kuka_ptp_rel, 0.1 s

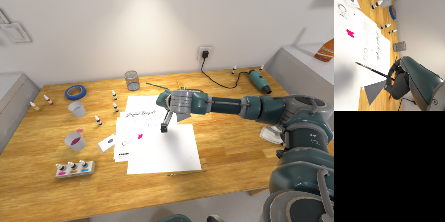R joints 64 56 -80 119 29 -66 25, 548 -168 104, 30 -40 -87, 79 61 -1, 0, tips 18 36 106, 20 53 109, 7 44 64, -11 42 58, -22 41 52. Torso joints 677. Base. Head -17 50. Camera 127 -26 614, 61 -19 -77, -29 -96 0

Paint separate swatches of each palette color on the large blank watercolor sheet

PTP_REL {A1 -0.23, A2 -1.39, A3 0.00, A4 -0.80, A5 -0.20, A6 0.11, A7 0.05}
GRIP(0.1)
